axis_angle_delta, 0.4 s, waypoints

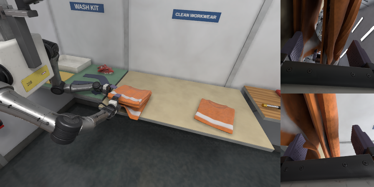R 514 146 913, 29 95 -12, 3 11 99, 94. L 452 309 877, 95 -29 -10, 14 11 98, 94. Base. Camera 675 -665 1555, 0 82 -57, 100 3 5

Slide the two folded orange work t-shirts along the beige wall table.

right position: 0.0 0.0 0.0; rotation: 0.82 0.35 0.45 0.3
left position: -2.6 0.8 0.3; rotation: -0.03 -0.02 -1.00 0.5; gripper: 5.4
base: 0.0 0.0 0.0
